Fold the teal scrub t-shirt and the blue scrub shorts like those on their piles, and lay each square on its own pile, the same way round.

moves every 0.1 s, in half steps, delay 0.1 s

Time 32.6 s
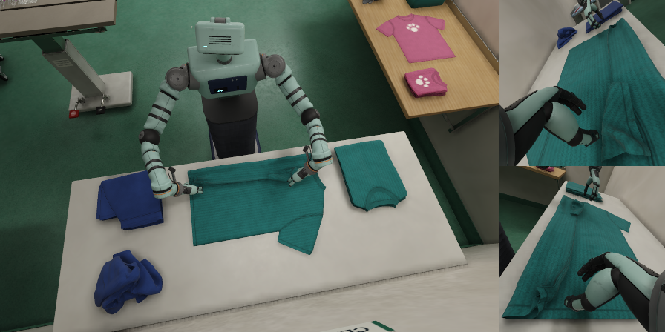C568 R431769328494591540594518472041t513513605i518566605m503566605e380739379 L551766339496599516571491570040t513487604i518434605m503434605e573747414

R502476482476510499500 L496478500484482496500
R502478484478510501500 L496482502487484494500
R501482488482506500500 L496488503489488495500
R501486492486504500500 L496490502490492497500
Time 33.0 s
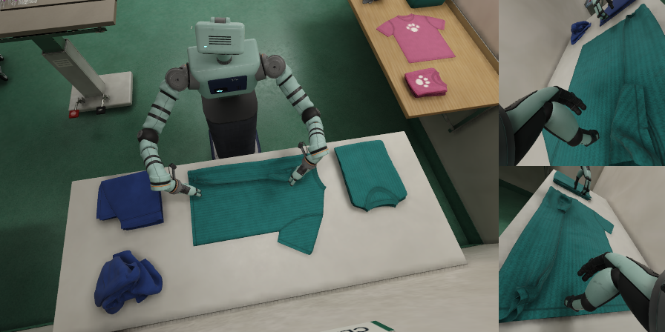C568 R431764322497597523591512461041t513513605i518566605m503566605e378740381 L551762338499600504561498580040t513487604i518434605m503434605e575750418

R500492496 L498494502
hold
hold
hold
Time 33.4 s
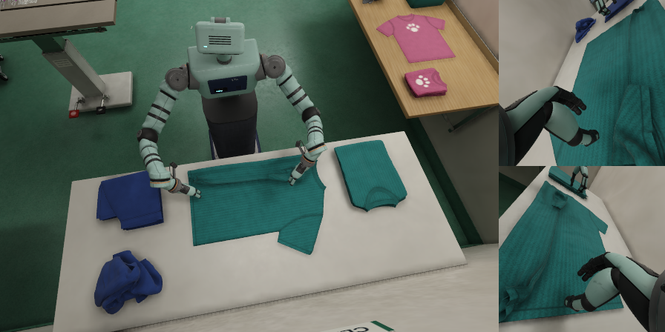C568 R431763321497598517591510459041t513513605i518566605m503566605e377740381 L550761338500600500558500582040t513487604i518434605m503434605e576751419

hold
L500496502500498500500
hold
L500498502
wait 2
